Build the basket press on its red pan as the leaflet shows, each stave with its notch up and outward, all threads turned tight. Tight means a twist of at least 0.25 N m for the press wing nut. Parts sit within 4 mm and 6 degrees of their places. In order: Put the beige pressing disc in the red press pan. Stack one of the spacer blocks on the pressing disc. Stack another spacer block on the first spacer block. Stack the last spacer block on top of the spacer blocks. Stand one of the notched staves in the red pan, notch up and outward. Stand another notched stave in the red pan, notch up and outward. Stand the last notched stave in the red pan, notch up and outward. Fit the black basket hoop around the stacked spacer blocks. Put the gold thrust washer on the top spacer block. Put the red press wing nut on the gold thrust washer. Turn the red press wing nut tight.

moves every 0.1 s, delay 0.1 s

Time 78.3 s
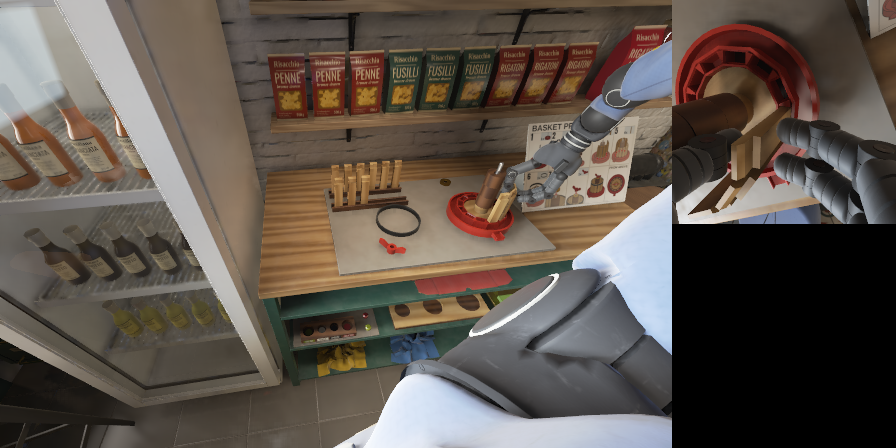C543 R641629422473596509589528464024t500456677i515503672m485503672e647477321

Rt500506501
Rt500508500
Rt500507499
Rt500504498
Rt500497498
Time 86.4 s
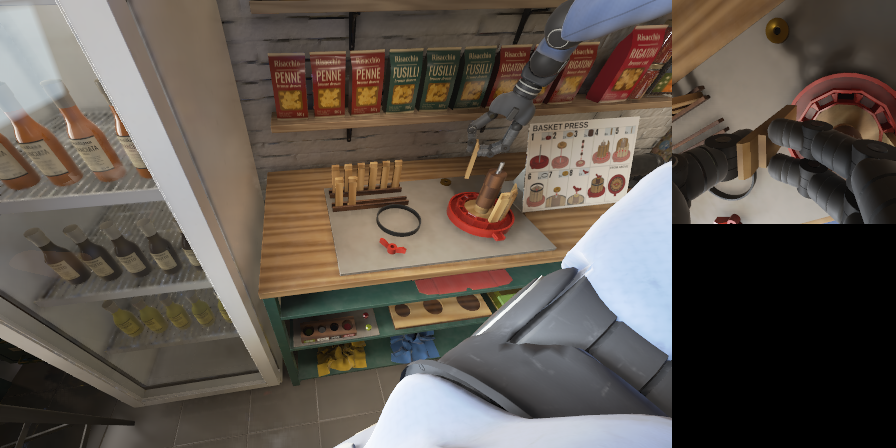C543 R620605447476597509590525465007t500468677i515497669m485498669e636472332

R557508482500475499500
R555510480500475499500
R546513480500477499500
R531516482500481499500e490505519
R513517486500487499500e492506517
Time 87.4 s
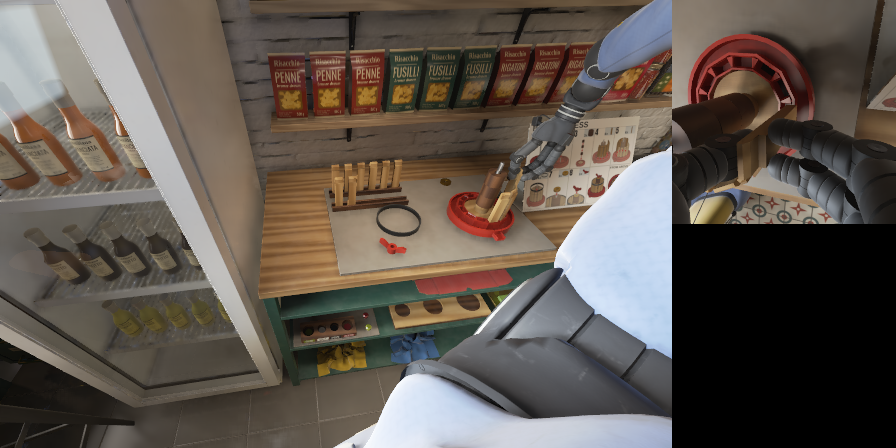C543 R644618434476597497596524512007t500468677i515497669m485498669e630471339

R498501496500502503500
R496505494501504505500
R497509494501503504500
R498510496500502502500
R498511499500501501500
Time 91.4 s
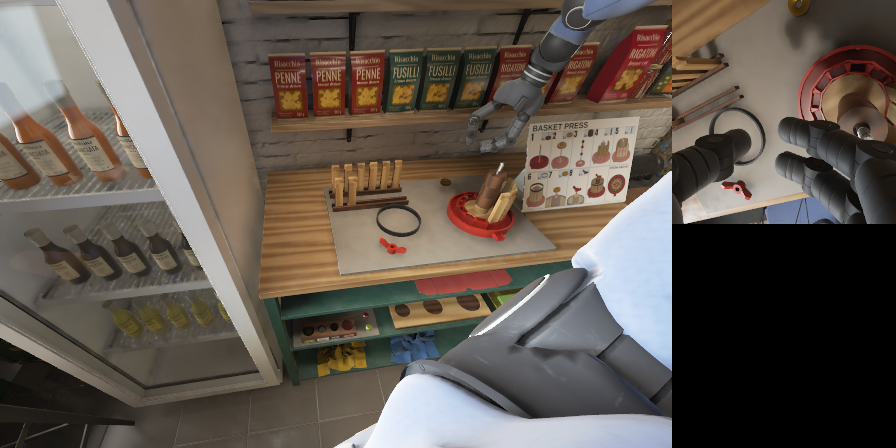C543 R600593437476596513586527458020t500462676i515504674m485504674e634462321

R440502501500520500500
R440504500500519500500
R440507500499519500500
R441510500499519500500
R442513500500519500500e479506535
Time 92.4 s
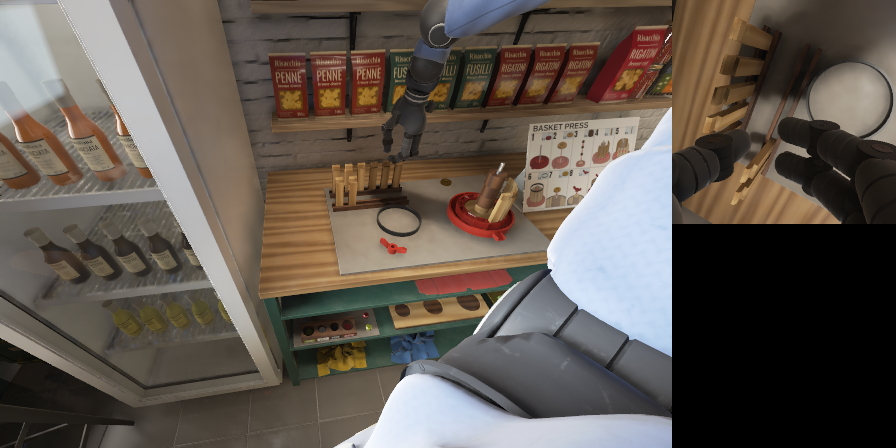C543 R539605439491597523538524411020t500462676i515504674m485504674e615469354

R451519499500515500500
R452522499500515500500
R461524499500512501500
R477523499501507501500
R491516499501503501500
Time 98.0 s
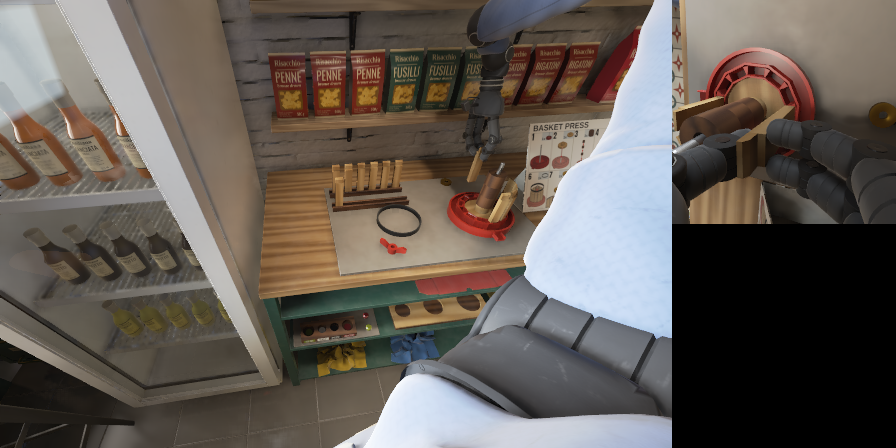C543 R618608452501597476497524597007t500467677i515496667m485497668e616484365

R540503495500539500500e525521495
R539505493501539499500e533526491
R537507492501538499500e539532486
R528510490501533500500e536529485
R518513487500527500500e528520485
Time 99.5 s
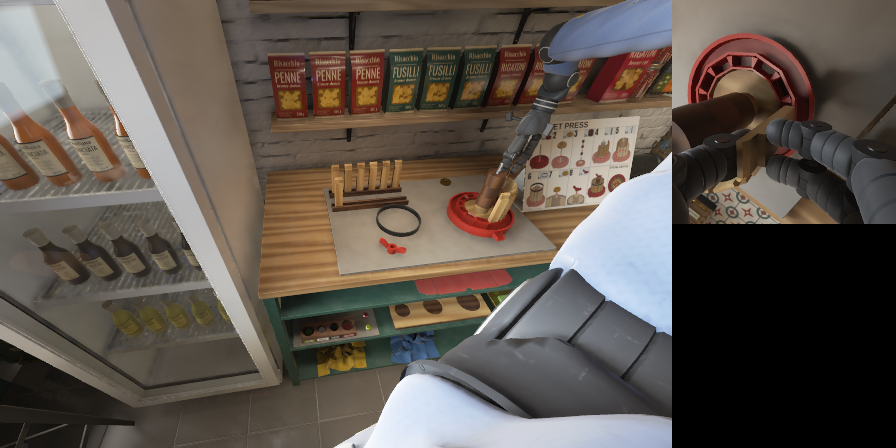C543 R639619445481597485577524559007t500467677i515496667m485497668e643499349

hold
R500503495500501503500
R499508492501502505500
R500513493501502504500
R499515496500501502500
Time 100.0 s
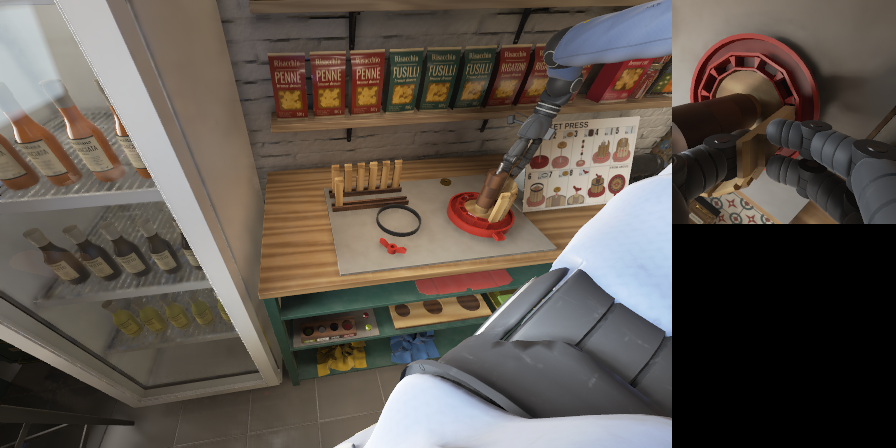C543 R639622443476596486577527557007t500467677i515496667m485497668e647503347

R499515498
R498513499
R499507498t500501499i500497497m500497497
Rt500502499i500496497
R500498498t500503498i500496496
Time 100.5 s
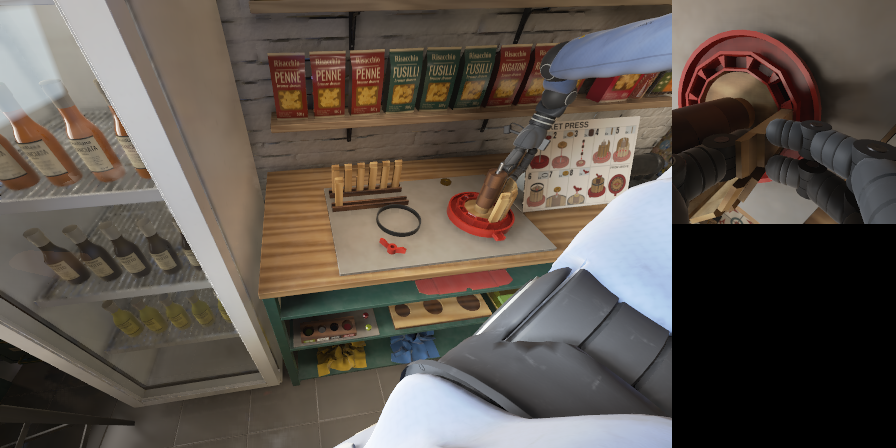C543 R639628443476596486577528557008t500466677i515496666m485496667e648507348

Rt500506498i500495496
Rt500509498i500494496m500497498
Rt500511498m500497498
hold
hold
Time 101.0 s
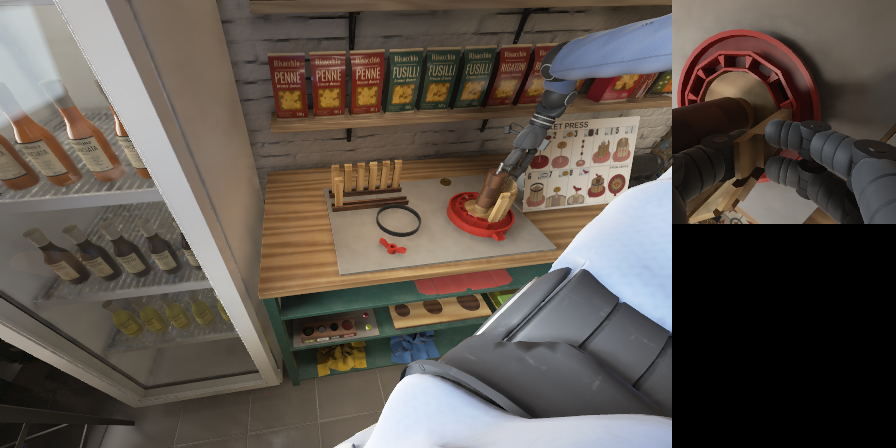C543 R639628443476596486577528557007t500467677i515496666m485497666e648507348

Rt500503500i500498499
Rt500504499
Rt500506499m500497497
Rt500509498
Rt500498500i500506504m500506504
Rt500494499i500508504m500508504
Rt500493499i500508504m500508504
Rt500493500i500505503m500503503
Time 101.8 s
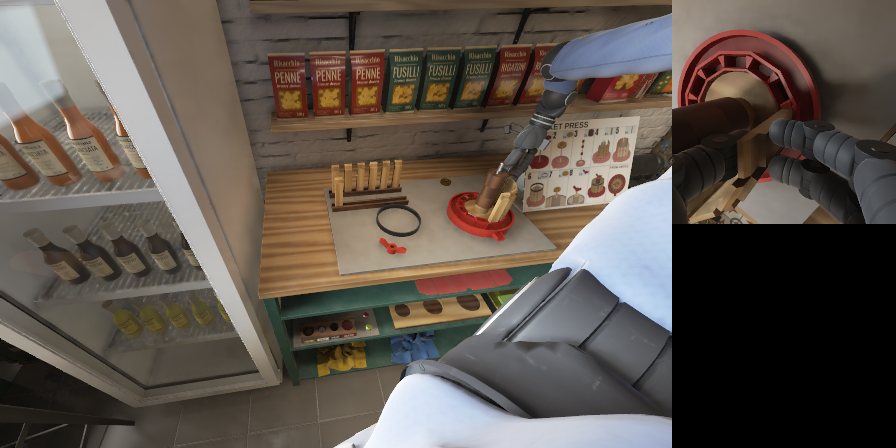C543 R639628443476596486577528557016t500463676i515501669m485502669e648507348

Rt500498501i500500502m500499502
Rt500501501
Rt500504501i500499501m500499501
Rt500503500i500500502m500501502
Rt500501500
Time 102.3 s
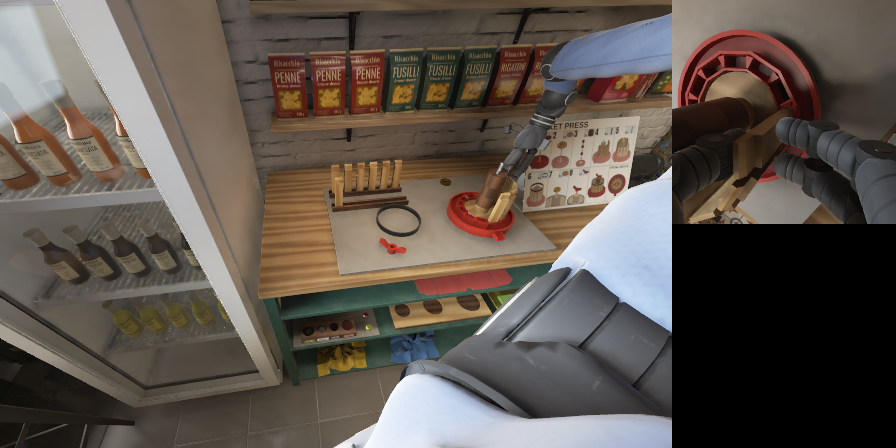C543 R639628443476596486577528557019t500463677i515504673m485504673e648507348

hold
hold
R499486498
R499472498
R497456498500499500500e487477502
R493449498500496500500e479469505
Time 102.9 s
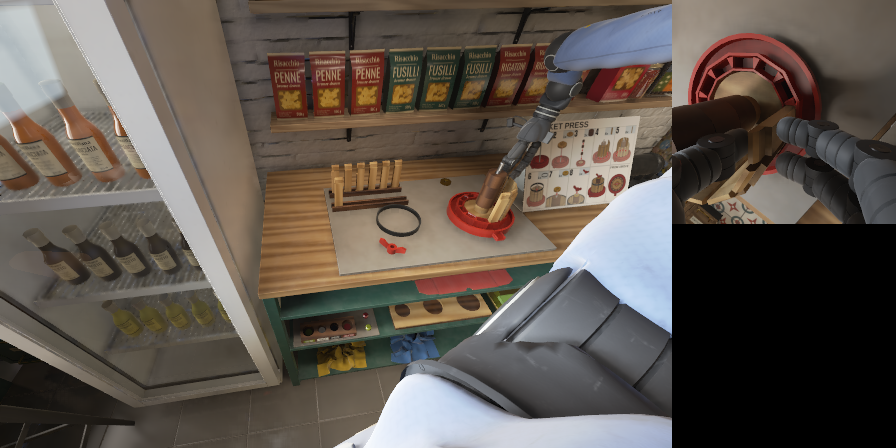C543 R638618443476596486577528557019t500462677i515504674m485504674e646500346

R484448499500487500500
R475453500500478500500
R467465502500470500500
R462478502499466500500
R460487501499463499500
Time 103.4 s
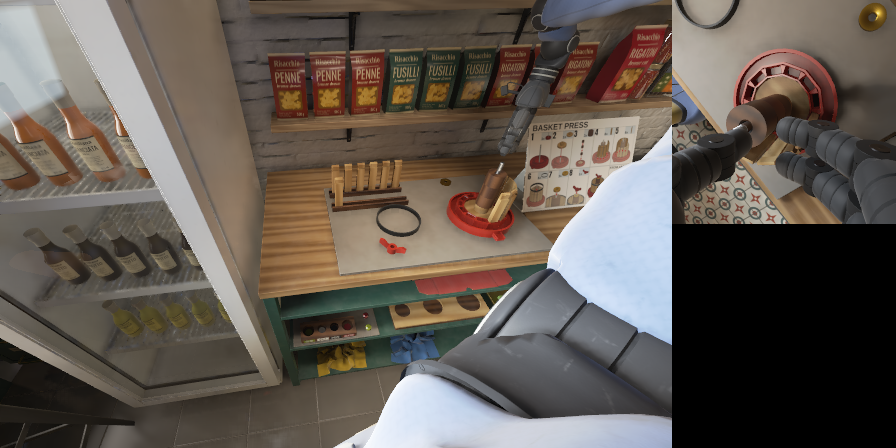C543 R625597444484596477546527585019t500462677i515503674m485504674e625479354

R459491502500461500500e445473523
R457493500500460500500
R457494500500460500500
R456496499501460501500e460485511
R456497499501461501500e479496508
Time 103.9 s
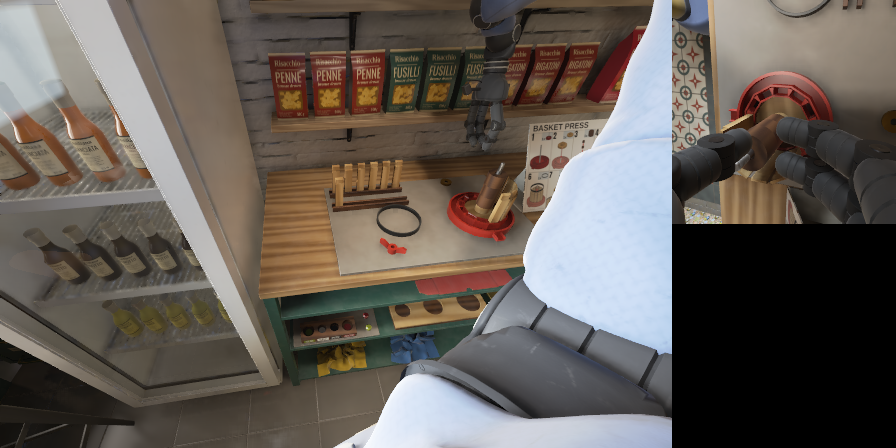C543 R603595445505596473476527593019t500462677i515503674m485504674e599464361

R456497497501461500500e495505508
R456498497500460500500e495503507
R455500496500460501500e492500506
R453501495500460501500e495502505
R452501493501460501500e497503504
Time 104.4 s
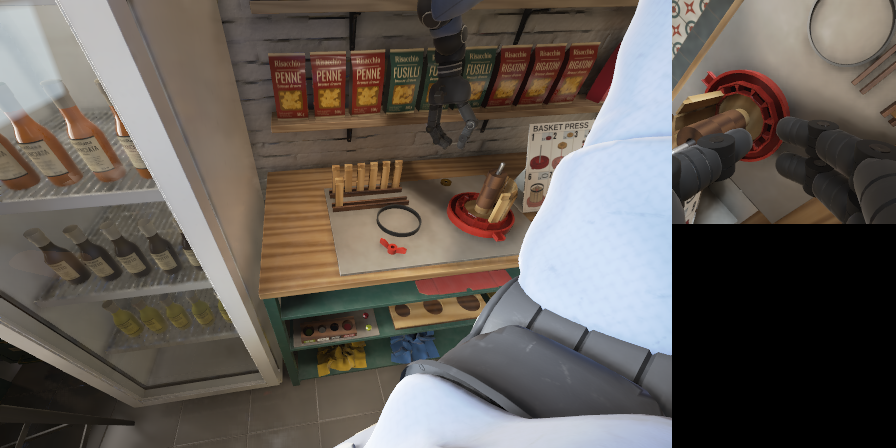C543 R579595444521596484418527551019t500462677i515503674m485504674e596463362

R452503493501460501500e501507505
R453504493500461501500e499506506
R454506493500461501500e503510508
R453507493500460501500e502509508
R453509493500460501500e506515511
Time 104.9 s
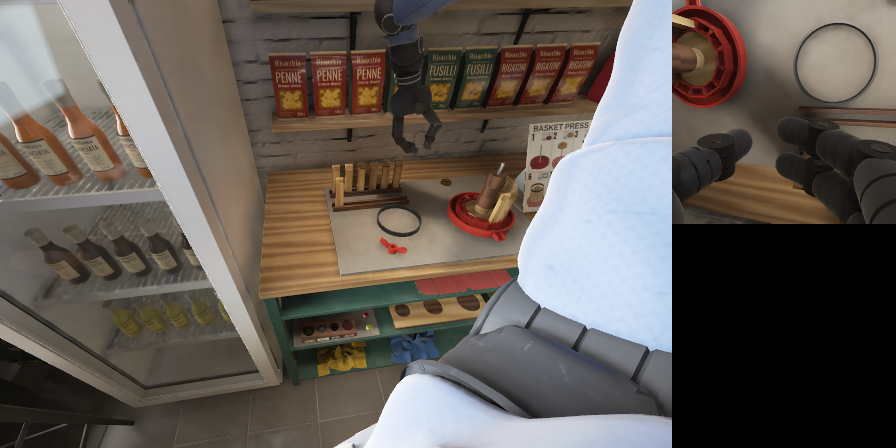C543 R554599442526597504405526481019t500462677i515503674m485504674e595465364

R453509493500460501500e503512510
R454510493500460502500e505516511
R453510493500460502500e505517512
R454512494500460502500e500513511
R454513494500460501500e494507509
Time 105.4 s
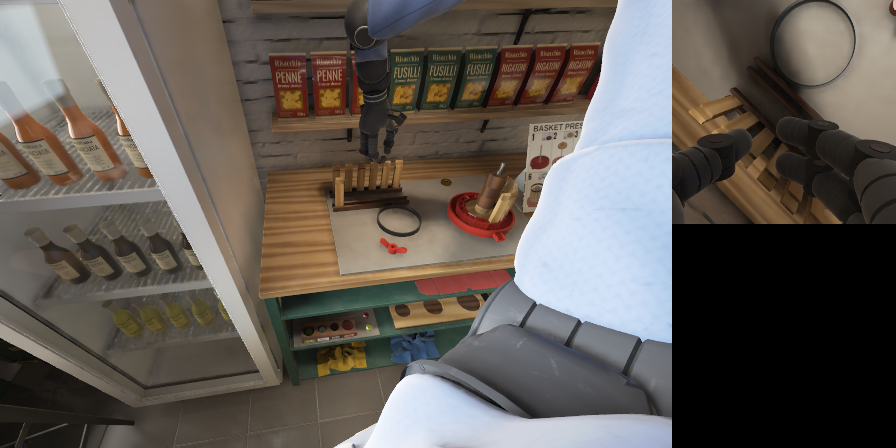C543 R528605440515597520444525421019t500462677i515503674m485504673e595470369

R454514494500460501500
R455517494499461502500
R457522494499462502500
R468525496500471501500
R482524497500484501500
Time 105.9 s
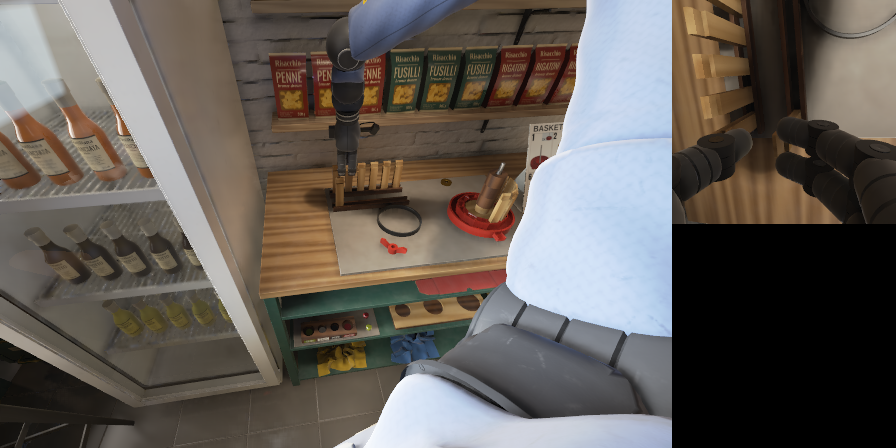C543 R505616438500597524506524403019t500462677i515503674m485504673e587473375

R493516498500494502500
R499505499500498502500
hold
hold
R500511498501500500500
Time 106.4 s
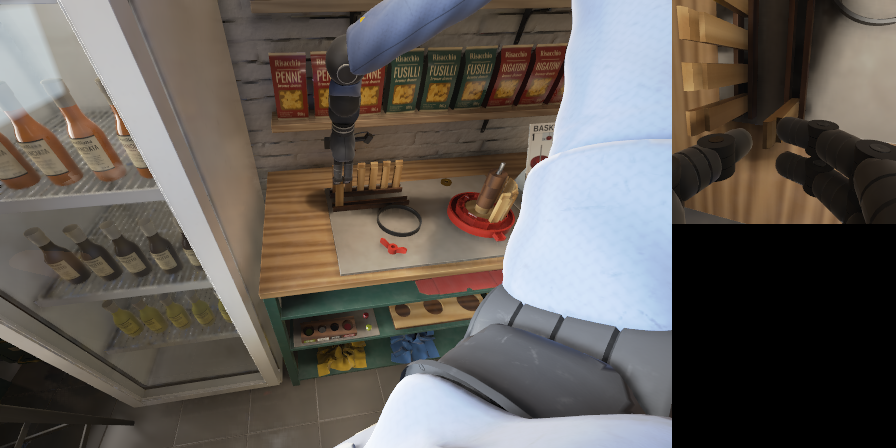C543 R503620438496597524512524404019t500462677i515503674m485504673e587476377

R500522498
R501527499
R500523500501500500500
R500513498
hold
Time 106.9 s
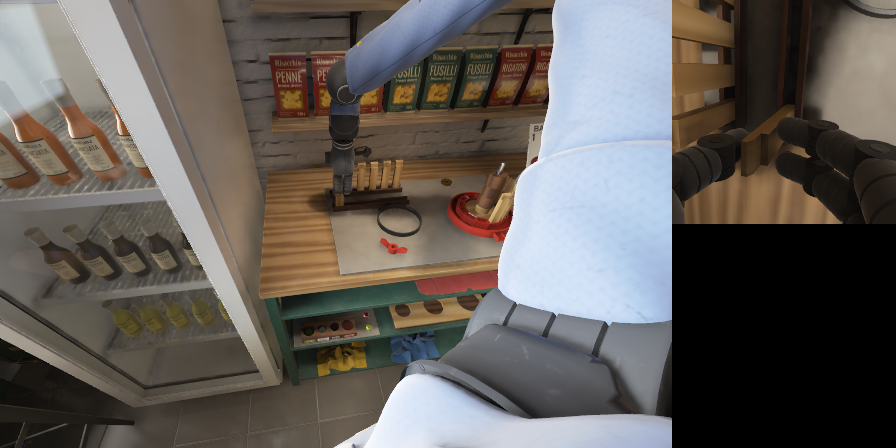C543 R503632438497597525512525404019t500462677i515503674m485504673e584481381

hold
hold
R500499499t500506500i500495497m500494497
hold
Ri500495497m500494497
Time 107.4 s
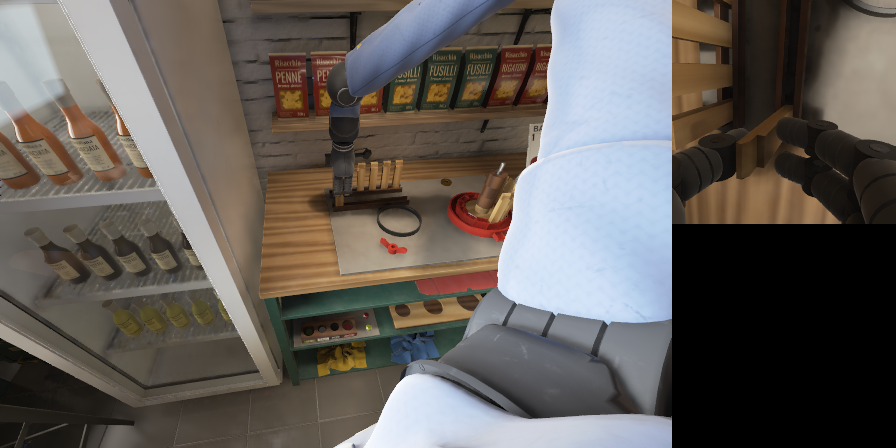C543 R503632438497597525512526404012t500466677i515500672m485500672e585481381

Rt500502499i500497497m500496497
Rt500502499i500496497m500496497
Rt500504498i500496497m500496497
Rt500505498i500495497m500495497
Rt500506497i500495496m500495496
Rt500507498i500494496m500494496
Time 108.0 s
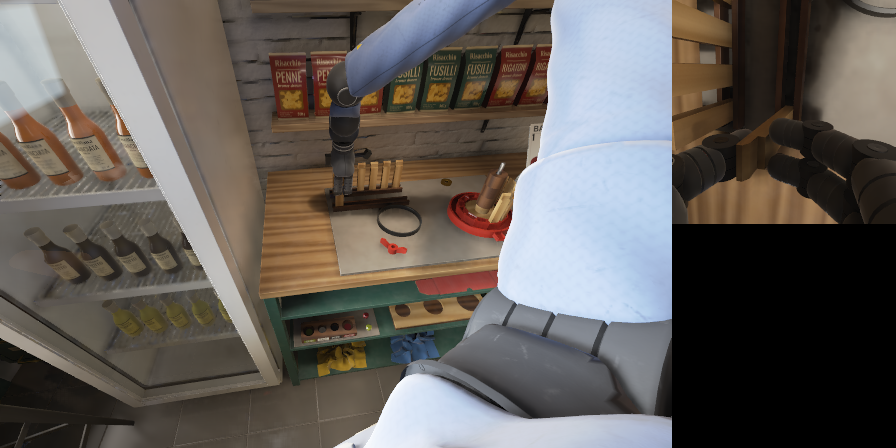C543 R503632438497597525512526404008t500467676i515498669m485498669e585481381

Rt500509498i500494496
hold
hold
R500487499
R501475499500501500500
R507468499500506500500
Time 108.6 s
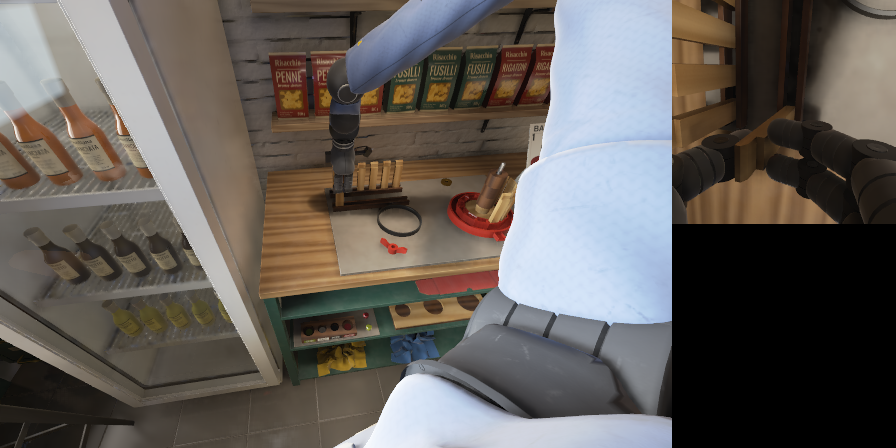C543 R504628438497597525512526404007t500467676i515497668m485497668e586479379

R517468501500514500500
R531471504500525500500
R543475508500534499500
R549480509500539499500
R550483509500541499500
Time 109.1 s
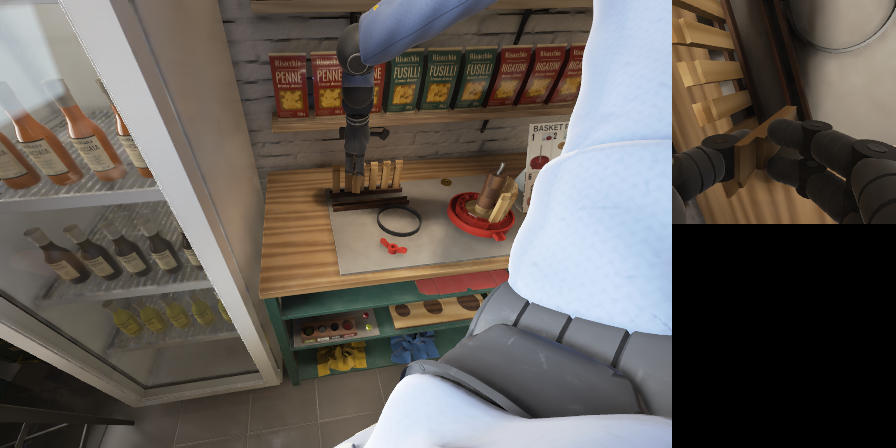C543 R522614441509597524465525410007t500467676i515497668m485497668e595474372

R549485509500541499500
R550486509500541499500
R550487509500540499500
R551489510500540499500
R551492510500540499500e506508503
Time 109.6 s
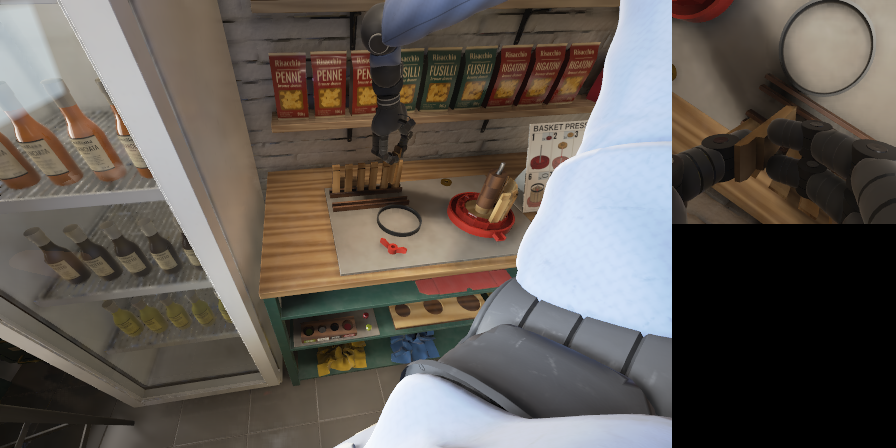C543 R549607446521597511412524458007t500467676i515497668m485497668e603477369

R551493510500541499500e498500501
R550495510500541499500e495498502
R550496510500540498500e494500503
R550499509500539498500e496504505
R550500508501540499500e498506506
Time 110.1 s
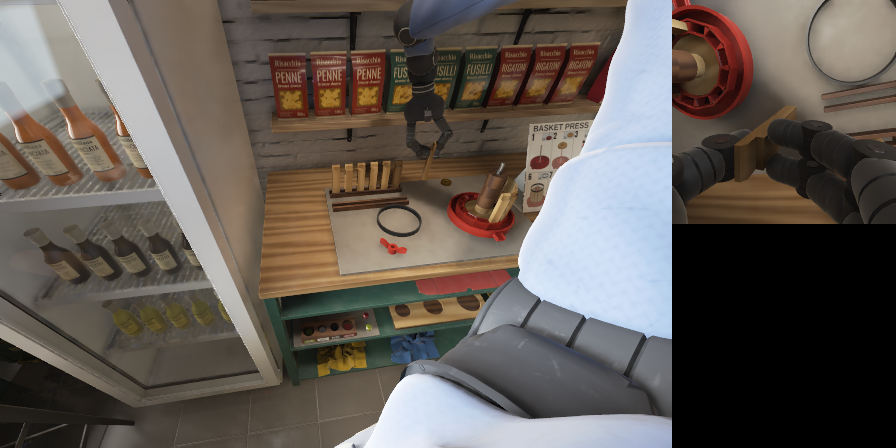C543 R576606451523597492408524529007t500467676i515497668m485497668e604476369

R550501507501540499500e501508506
R549502507501539499500e502511507
R547503506500539499500e500511508
R547503505500539499500e505515508
R547503505501539499500e508517507
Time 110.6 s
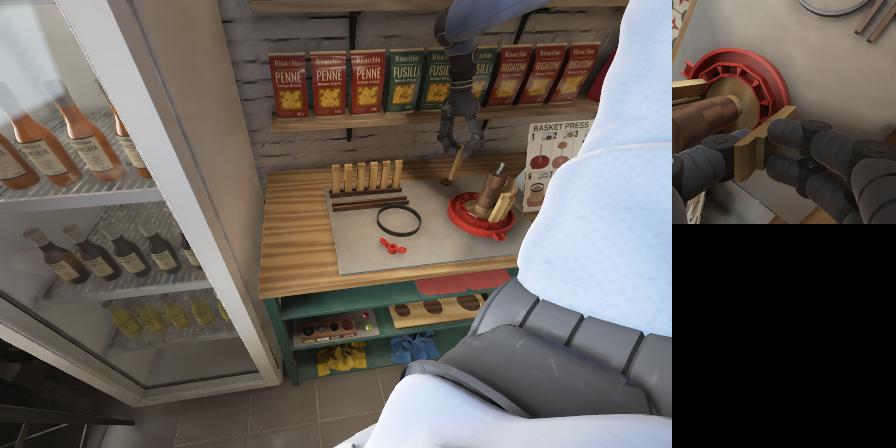C543 R603609455512597478453525585007t500467676i515497668m485497668e606481370

R548505504501540499500e514522506
R547505502501540500500e515522506
R545507500501538500500e520524503
R539509496500534499500e524527500
R530512491500529499500e523521496
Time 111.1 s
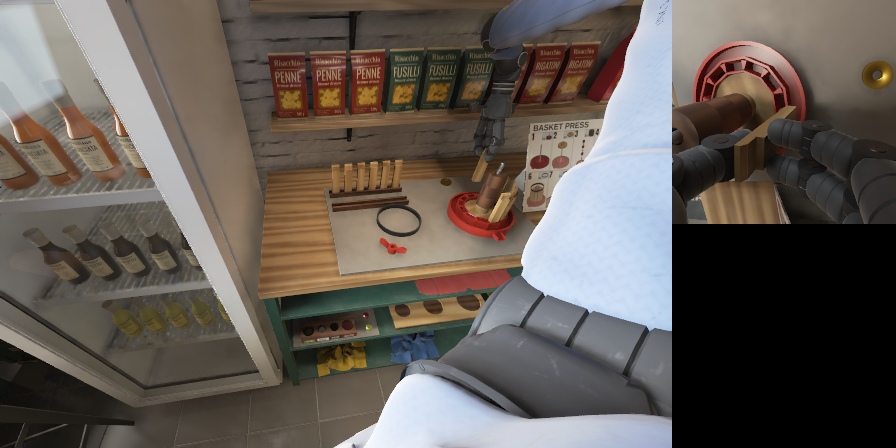C543 R626613456494597476520525595007t500467676i515497668m485497668e618491369

R516513487501519499500e520513493
R504511485501509499500
R498506489
hold
hold
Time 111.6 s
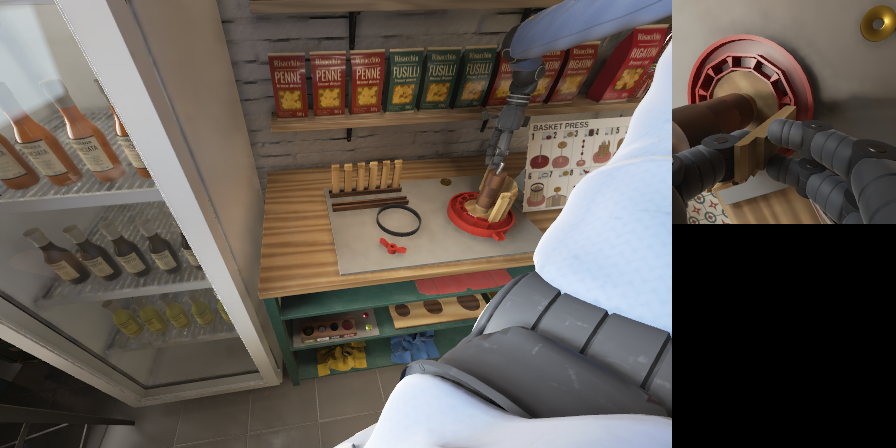C543 R630618452491597478538524589007t500467676i515497668m485497668e626493364

hold
hold
hold
R500497497
hold
R500498498
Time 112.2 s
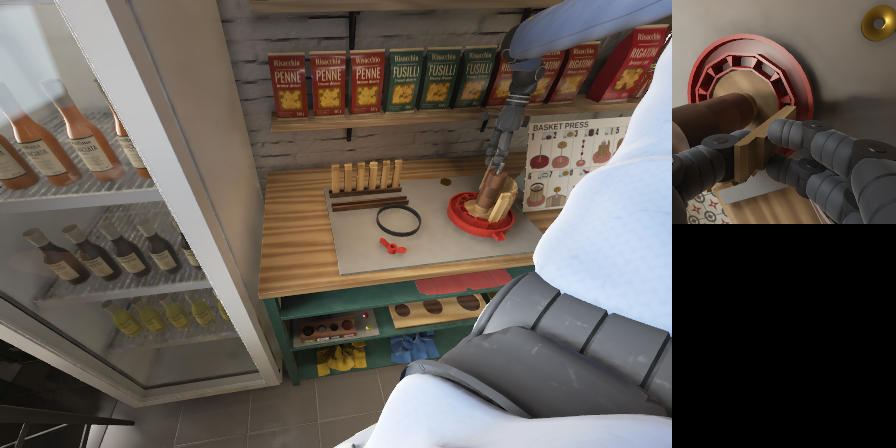C543 R630618452491597478537524590007t500467676i515497668m485497668e626493363

hold
R500498498
hold
R500500497499500501500
R500504494497500502500
R500508493497499503500
R500510495498499502500
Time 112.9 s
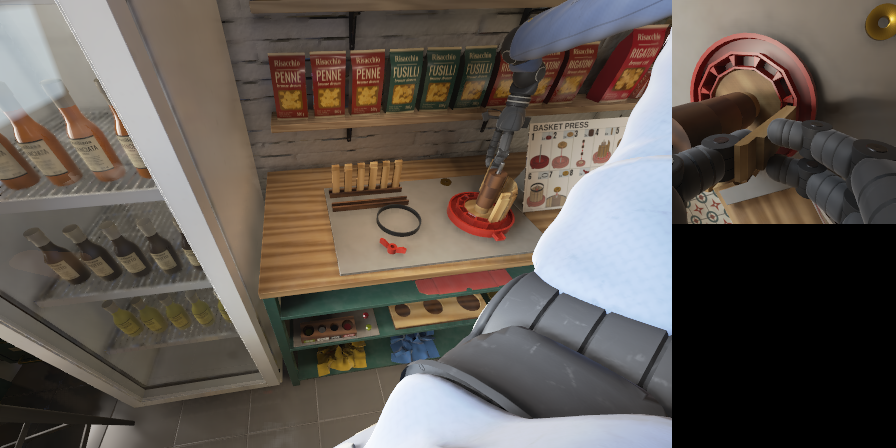C543 R630620450489596475537527589007t500467676i515497668m485497668e625495365

R500511496499500501500
R499512497
R499512498500500500500
R500511499
R499508499
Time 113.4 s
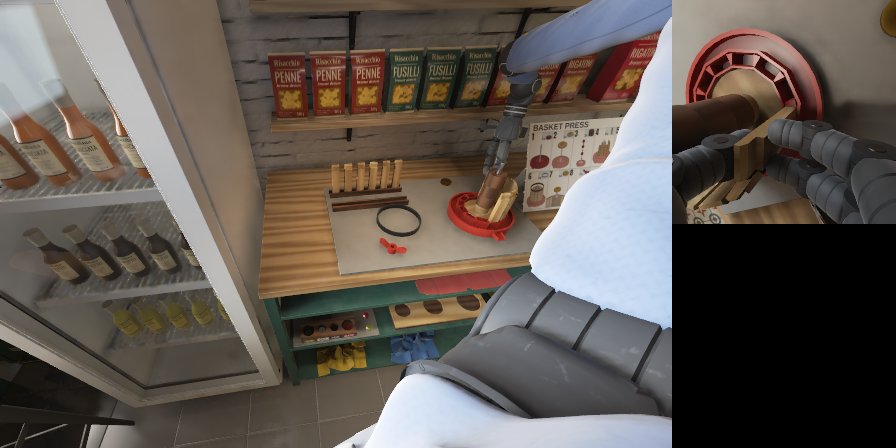C543 R630627450488596473536529589007t500467676i515497668m485497668e626499367

R499503498
hold
Rt500502500i500497497m500497497
Rt500504501
Rt500495500i500505503m500505503
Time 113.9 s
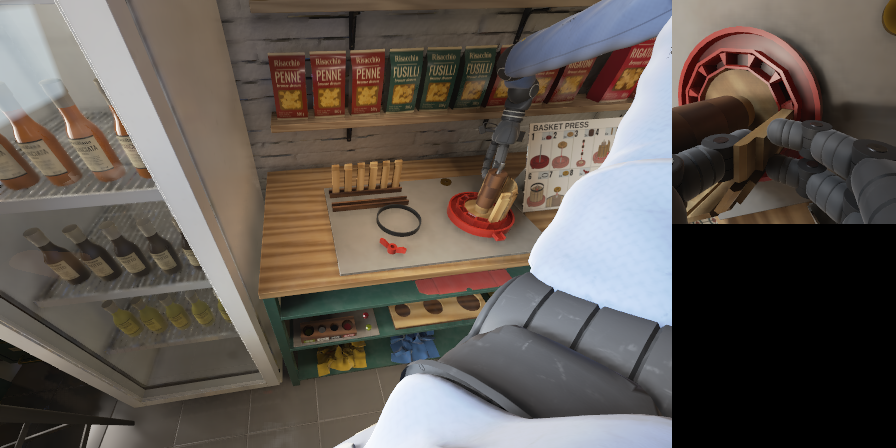C543 R630629450488596473536529589008t500466677i515496668m485497668e627500367

Rt500493500i500506504m500506504
Rt500495498i500507504m500507504
Rt500496499i500504503m500504503
Rt500500498i500501502m500501502
Rt500502499
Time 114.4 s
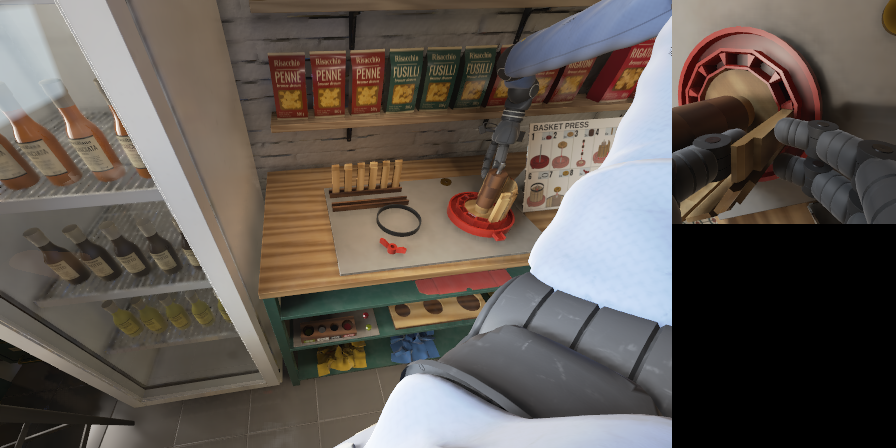C543 R630629450488596473536529589021t500460676i515503672m485503672e627500367

Rt500505500i500499501m500499501
Rt500506501
Rt500505502
Rt500501501
Rt500498501
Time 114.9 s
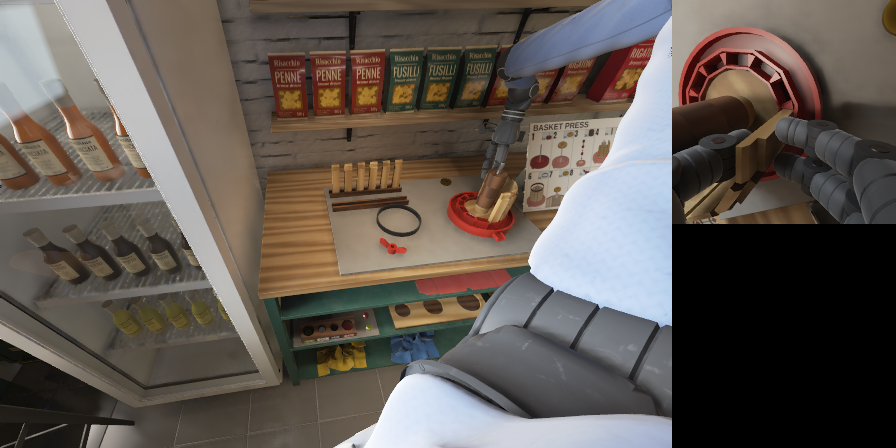C543 R630629450488596473536529589014t500466676i515503673m485503673e627500367

Rt500497500
Rt500497500i500501500m500501500
Rt500497500
hold
hold
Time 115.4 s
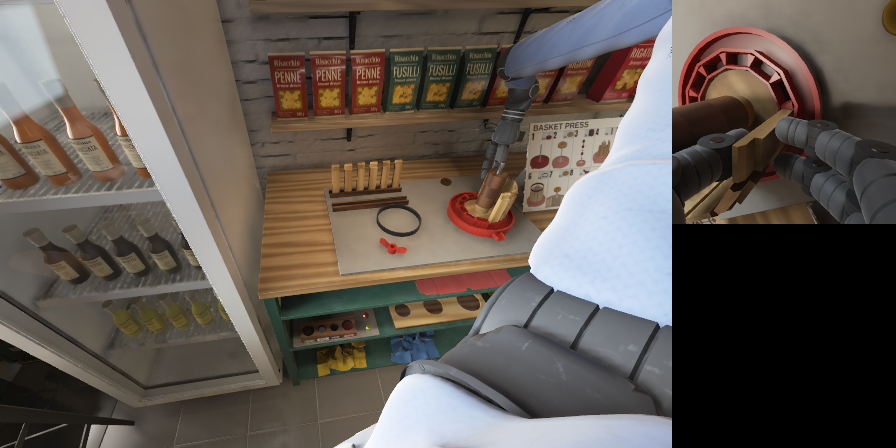C543 R630629450488596473536529589018t500463677i515503673m485503673e627500367

hold
R500485498
R499472497500499500500
R496462498500496500500
R493460499500491500500
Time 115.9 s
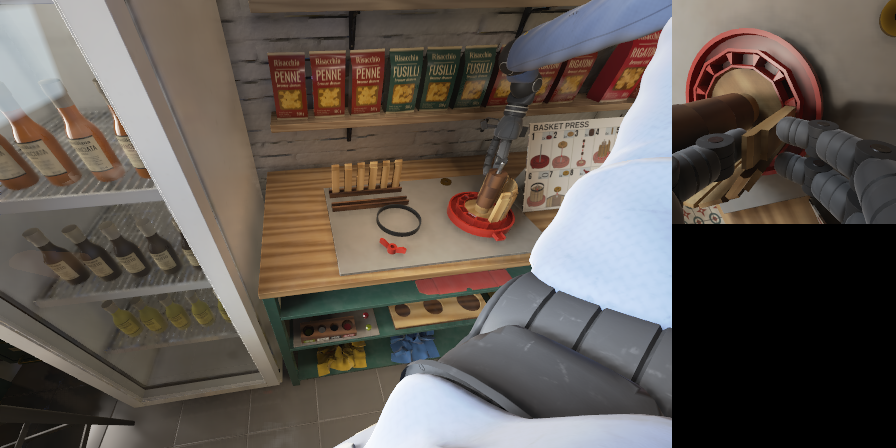C543 R630622449488596473535529589019t500462677i515503673m485503673e624494366

R487464503500481500500i500501501e461473513
R482472505500471500500
R478478507500464499500
R477482506500461499500
R477483506501460500500
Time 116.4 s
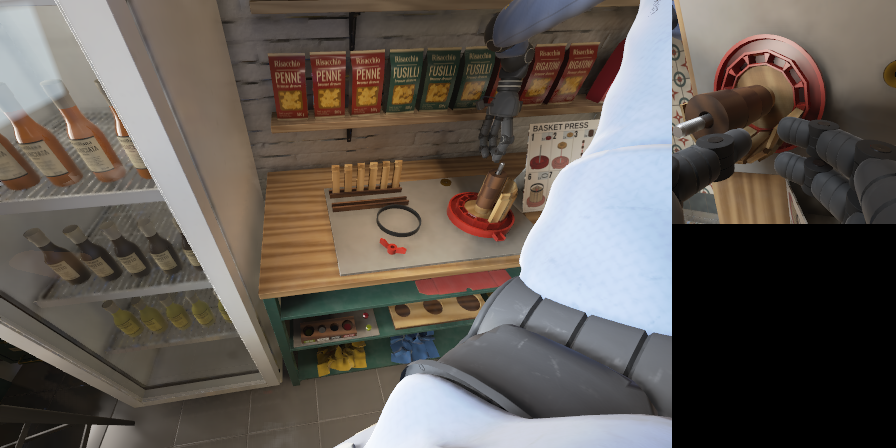C543 R622607452502596471489529595019t500462677i515504674m485503673e603478370

R476484505501460500500
R476486504501460500500e472483500
R474488504500461501500e492494498
R474490504500461501500e512503496
R474492504501460501500e518505495
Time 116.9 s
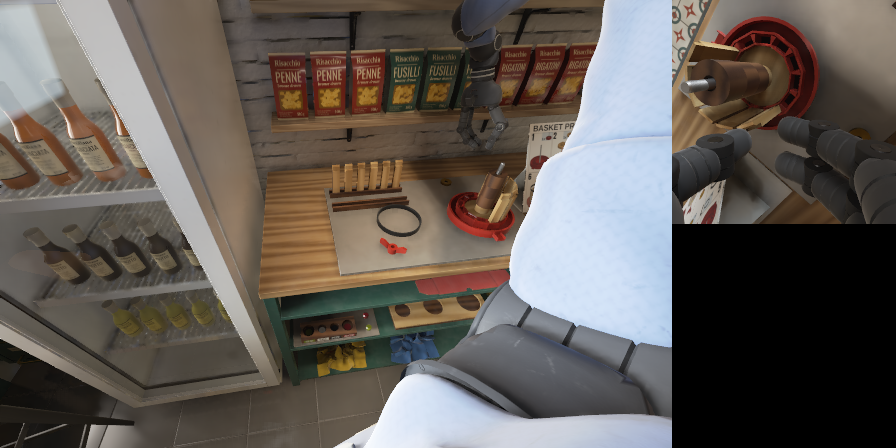C543 R610600456520596481427528562019t500462677i515504674m485503673e595469367

R473494503501460501500e517504495
R471496502500460500500e511501495
R469498502500460500500e512503496
R469501502500461501500e510502495
R470504502500461502500
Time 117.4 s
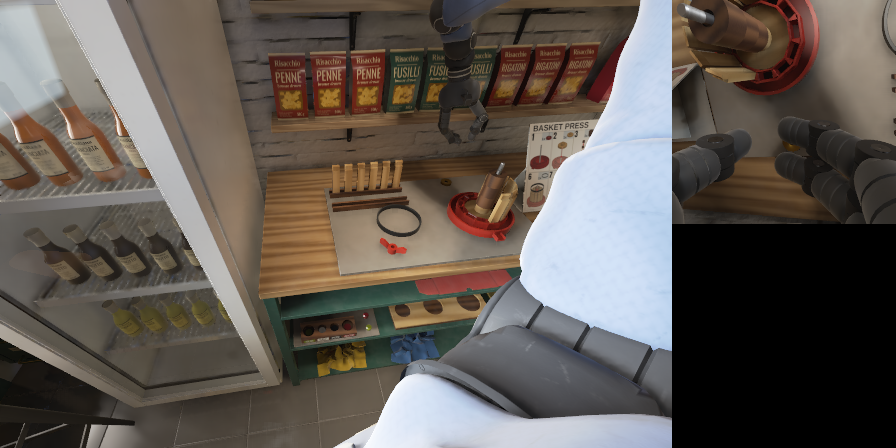C543 R594599459527596500404527495019t500462677i515504674m485503673e602467362

R470506502500460501500e511503496
R470507502500460501500e518510498
R470509502500460502500e515509499
R470510503500461501500e508505500
R469511502500460501500e505505501
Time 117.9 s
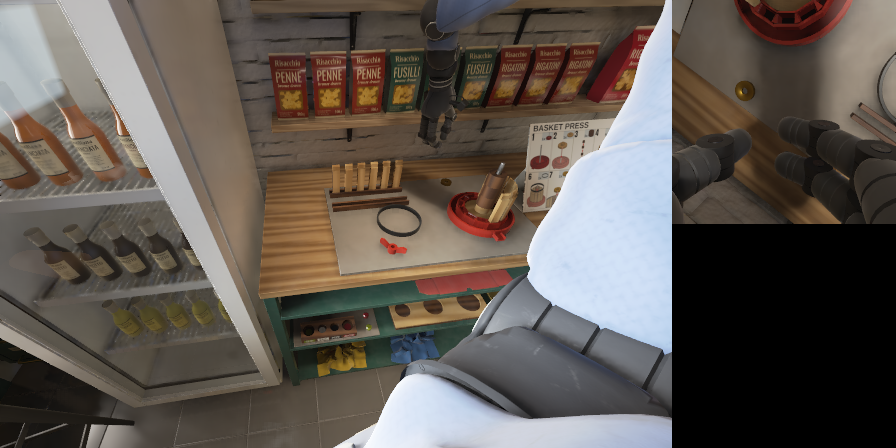C543 R578604462518597518433525431019t500462677i515504674m485503673e606468359

R469513502499460501500e504506503
R471514503499461501500e503508506
R472518503500462501500e502510509
R475522502500466502500e501513511
R483524501500477502500
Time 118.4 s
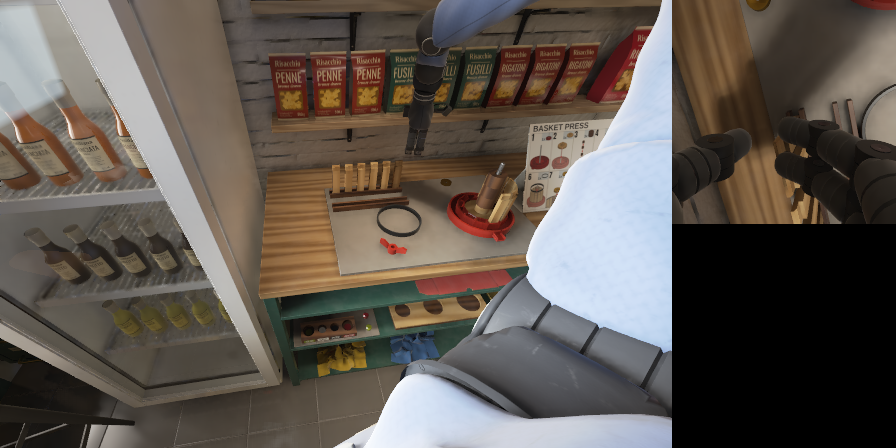C543 R561613465502597524496524403019t500462677i515504674m485503673e606470362

R491522500500487501500
R497513499500494501500
hold
hold
hold
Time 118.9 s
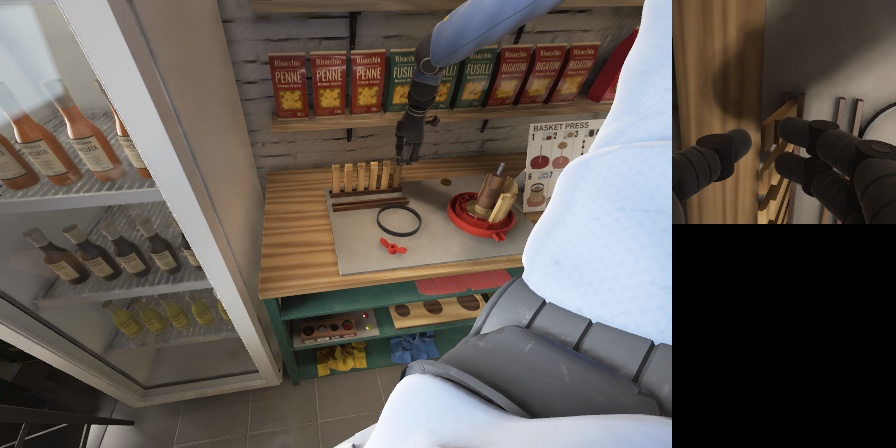C543 R557621465497597524513524404019t500462677i515504674m485503673e606473364

hold
hold
R499499500
R499499500
hold
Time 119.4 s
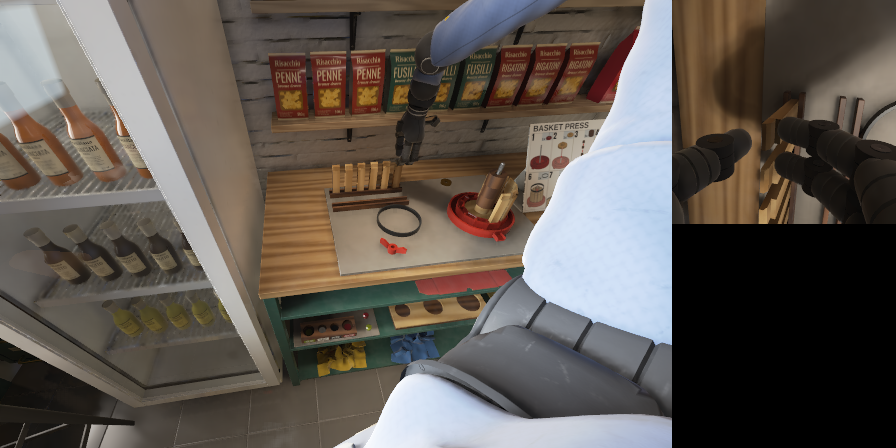C543 R557621465496597524513524404019t500462677i515504674m485503673e606474365

R500498499
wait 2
R499506498501500500500
R499513498502501500500
R499518498
R500519499
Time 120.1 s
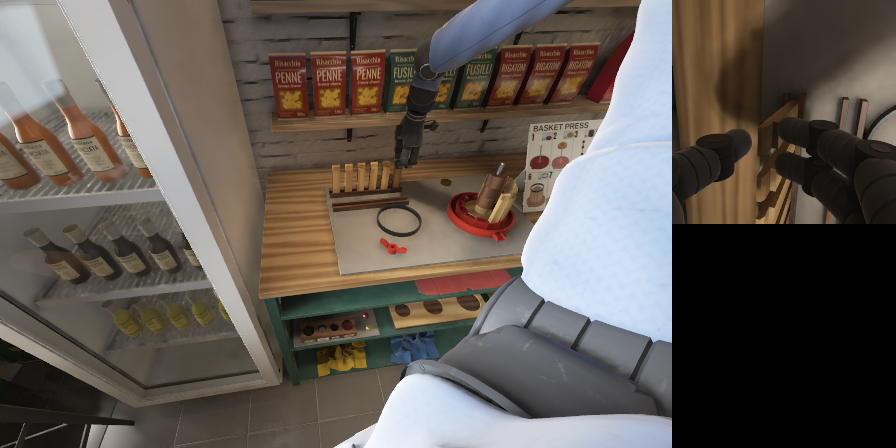C543 R557626466497597525512526404019t500462677i515504674m485503673e606476367

R500517499
R500513499
R499507498
hold
hold
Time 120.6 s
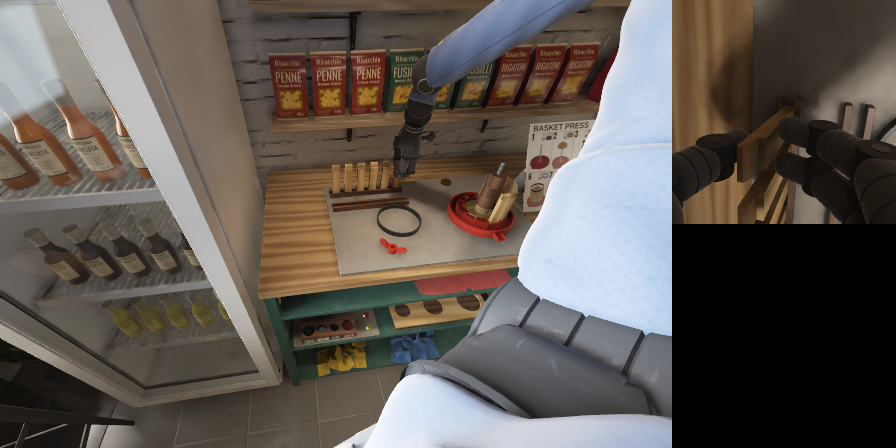C543 R557633465497597525512526404019t500462677i515504674m485503673e606480370

hold
Rt500506500i500494497m500494497
hold
Ri500495497m500495497
Ri500497498m500497498
Rt500504499i500497497m500497497
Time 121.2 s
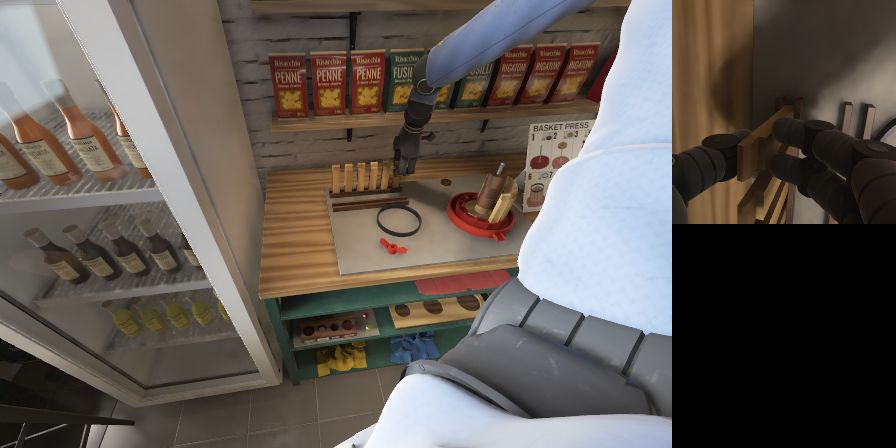C543 R557633465497597525512526404010t500466677i515500672m485499671e606480370

Rt500505499i500497497
Rt500507498i500496497m500497497
Rt500508498i500496497m500496497
Rt500509498i500495496m500495496
Rt500509498i500494496m500494496
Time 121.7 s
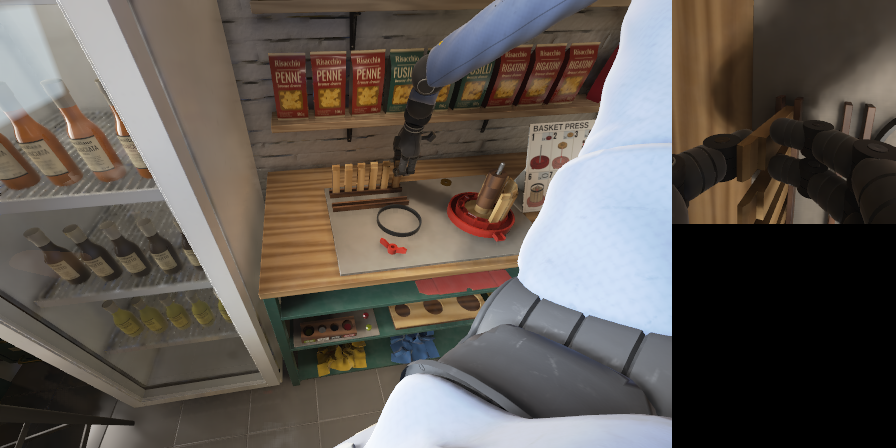C543 R557633465497597526512526404007t500468676i515498669m485498669e606480370

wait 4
R500497498
hold
hold
hold
R499487498
R500475498500501499500
R504467497500507500500
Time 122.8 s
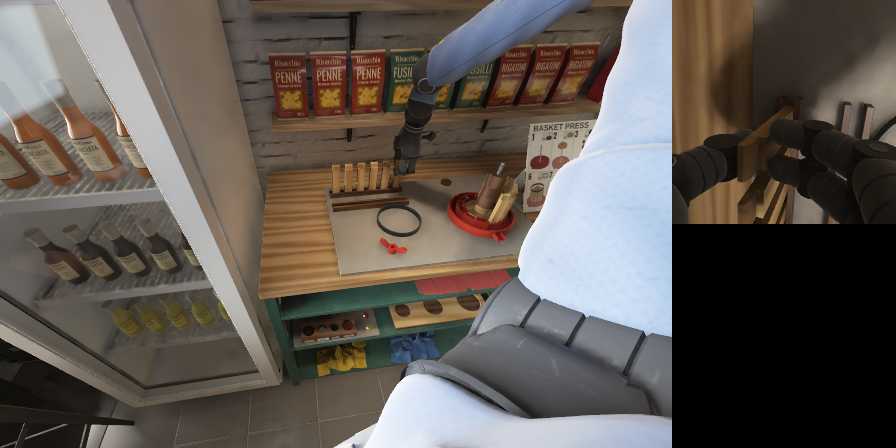C543 R557630465497597526512526404007t500468676i515498669m485498669e607477367

R510467496500516500500
R518470496500526500500
R523475495500534499500e496493497
R525479495499539499500e494496500
R526481496499540500500e494499503
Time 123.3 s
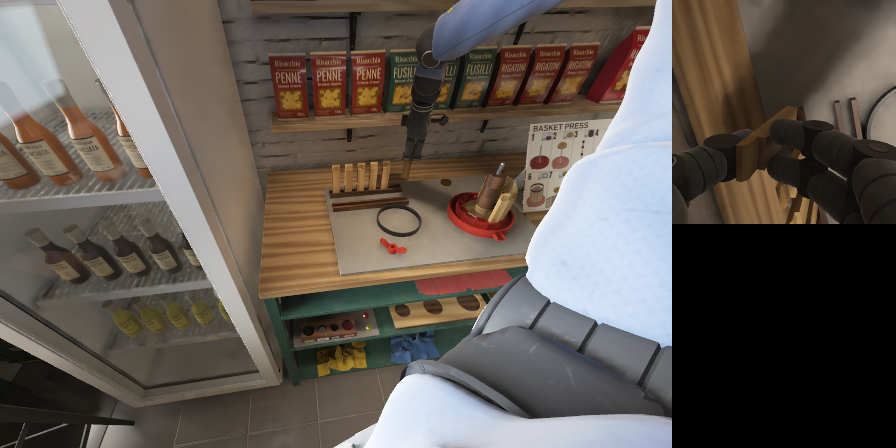C543 R566615464508597525470526408007t500468676i515498669m485498669e607472362

R527483496500541500500
R527485495500541499500
R527488496500540499500
R527490496500540499500
R526493497500540499500
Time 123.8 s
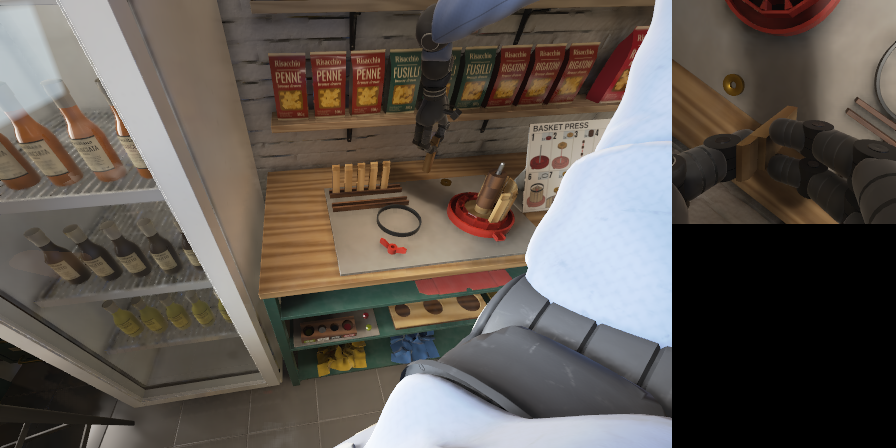C543 R581608462521597512415525453007t500468676i515498669m485498669e607473363

R526496497500541500500
R527500497500541500500
R527501497500540500500
R527503496499540499500e490512515
R527504496499540499500e488510514
